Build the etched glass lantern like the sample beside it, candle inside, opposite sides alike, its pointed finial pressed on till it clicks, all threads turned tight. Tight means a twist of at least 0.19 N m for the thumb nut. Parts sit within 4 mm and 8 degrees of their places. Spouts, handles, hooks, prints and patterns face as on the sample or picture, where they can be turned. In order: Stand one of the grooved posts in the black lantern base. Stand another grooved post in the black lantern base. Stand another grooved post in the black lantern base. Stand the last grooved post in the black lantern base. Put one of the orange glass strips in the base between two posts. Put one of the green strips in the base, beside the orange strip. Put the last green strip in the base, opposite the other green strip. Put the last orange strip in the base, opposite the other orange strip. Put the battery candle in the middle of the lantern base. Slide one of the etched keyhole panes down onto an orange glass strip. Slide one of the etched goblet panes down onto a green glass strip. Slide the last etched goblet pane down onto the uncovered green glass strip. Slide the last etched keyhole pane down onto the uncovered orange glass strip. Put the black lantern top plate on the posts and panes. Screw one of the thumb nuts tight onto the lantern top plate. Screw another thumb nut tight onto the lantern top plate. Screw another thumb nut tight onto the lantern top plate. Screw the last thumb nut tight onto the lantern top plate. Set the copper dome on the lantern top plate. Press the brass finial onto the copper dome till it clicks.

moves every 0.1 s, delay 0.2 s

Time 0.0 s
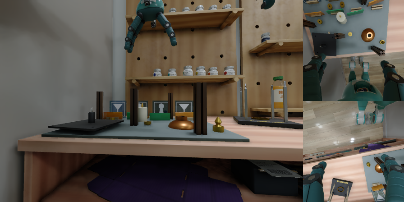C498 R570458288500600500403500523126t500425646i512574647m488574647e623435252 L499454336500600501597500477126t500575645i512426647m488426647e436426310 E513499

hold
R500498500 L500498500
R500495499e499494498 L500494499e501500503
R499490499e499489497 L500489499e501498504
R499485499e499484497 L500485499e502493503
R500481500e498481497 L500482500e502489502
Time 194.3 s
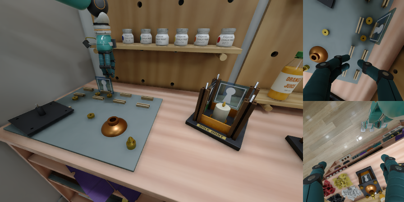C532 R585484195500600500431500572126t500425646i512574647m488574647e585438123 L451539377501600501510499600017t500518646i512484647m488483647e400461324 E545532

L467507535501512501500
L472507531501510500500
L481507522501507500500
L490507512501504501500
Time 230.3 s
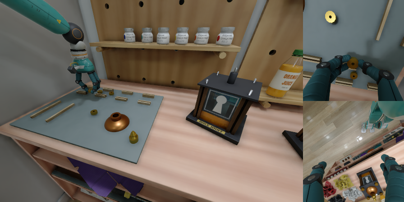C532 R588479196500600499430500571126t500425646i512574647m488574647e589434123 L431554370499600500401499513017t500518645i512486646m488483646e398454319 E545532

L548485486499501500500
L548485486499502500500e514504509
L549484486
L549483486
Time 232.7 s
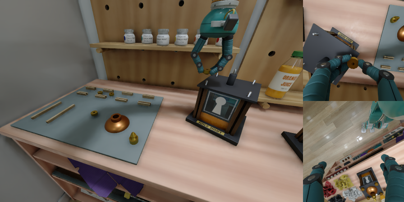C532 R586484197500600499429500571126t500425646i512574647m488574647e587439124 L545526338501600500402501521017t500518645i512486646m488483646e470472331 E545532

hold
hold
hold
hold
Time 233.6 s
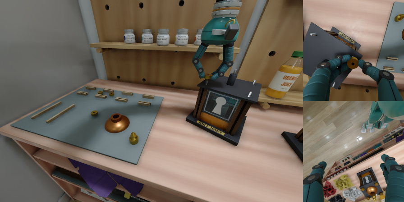C532 R586484197500600500429500571126t500425646i512574647m488574647e587439124 L545530338501600501402501521017t500518645i512486646m488483646e470474331 E545532

L500507500
L500506500
L500505500
L500503500
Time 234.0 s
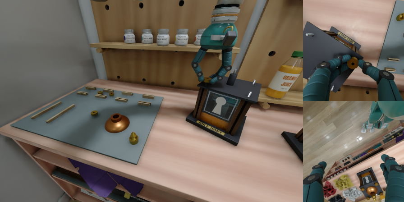C532 R586484197500600500429500571126t500425646i512574647m488574647e587439124 L545533338501600501402501521017t500518645i512486646m488483646e470475331 E545532

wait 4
L500501501
hold
L499501501
hold
hold
L500501501500514500500
L500501501500529500500
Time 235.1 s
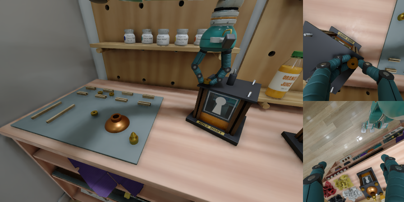C532 R586484197500600500429500571126t500425646i512574647m488574647e587439124 L545533338501600501402501521017t500518645i512485646m488483646e470476331 E545532

L500501501501541500500
L500501501501548500500
L500501501501552500500
L500501501500553500500
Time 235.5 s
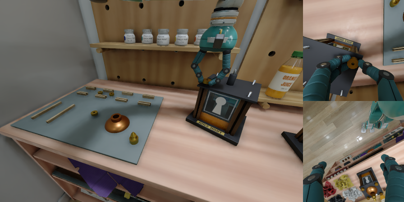C532 R586484197500600500429500571126t500425646i512574647m488574647e588439124 L545533338501600501421500562017t500518645i512485646m488483646e470475331 E545532

L500501501500553500500
L501501501501553500500
L501501501501553500500
L500501500501553500500
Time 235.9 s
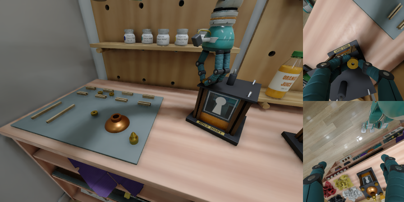C532 R586484197500600500429500571126t500425646i512574647m488574647e587439124 L545533338502600501486500599017t500518645i512485646m488483646e470474331 E545532

L500501500500553499500
L500501500500553499500
L500501500501553500500
L500501499501552500500
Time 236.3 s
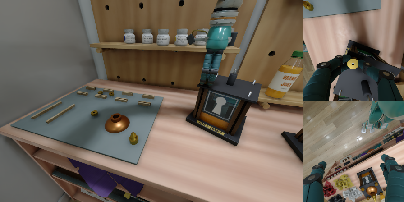C532 R586484197500600500429500571126t500425646i512574647m488574647e587439124 L545533338502600500559499581017t500518645i512486646m488483646e470474331 E545532

L500501499501552500500
L500501499500553500500
L500501499500553500500
L500501499500552500500
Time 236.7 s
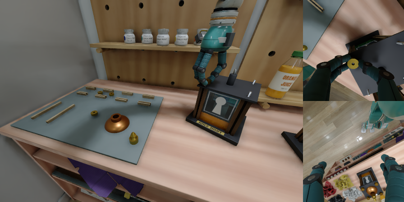C532 R586484197500600500429500571126t500425646i512574647m488574647e587439124 L545533338502600500599498516017t500518645i512486646m488483646e470473331 E545532

L499501499501552499500
L499501499501553499500
L499501499500553500500
L499501499500552500500
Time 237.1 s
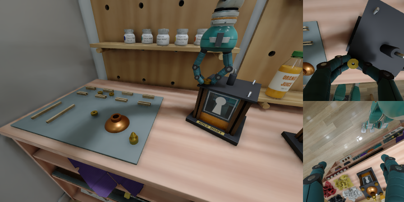C532 R586484197500600500429500571126t500425646i512574647m488574647e587439124 L546533338502600500582499443017t500518645i512486646m488483646e470473331 E545532

L498501499500552500500
L498501500501552500500
L498501500501553500500
L498501500500553500500
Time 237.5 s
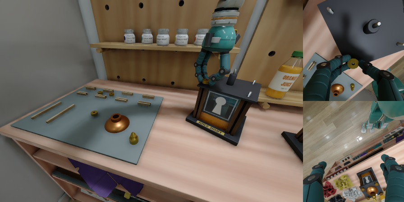C532 R586484197500600500429500571126t500425646i512574647m488574647e587439124 L545534338501600500519500402017t500518645i512486646m488483646e471473330 E545532

L498501500500552500500
L498501500501552500500
L498501501501552500500
L498501501500551500500t500488496i500508497m500509497
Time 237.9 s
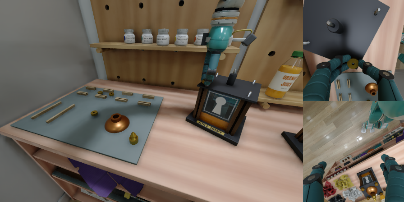C532 R586484197500600500429500571126t500425646i512574647m488574647e587439124 L545534338501600501446501416017t500518645i512486646m488483646e470472331 E545532

L498501501500545500500t500496499i500503499m500503499
L498501501500536500500t500501500i500499500m500499500
L499501501500521500500t500502500i500498500m500498500
Lt500504500i500497500m500498500
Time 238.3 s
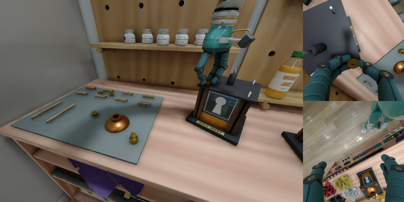C532 R586484197500600500429500571126t500425646i512574647m488574647e587439124 L545534338501600501404501471018t500519645i512485647m488482647e470472331 E545532

Lt500504500i500497500m500497500
Lt500506500i500491500m500494500
Lt500504500i500491500m500495500
L500500500i500495500m500497500
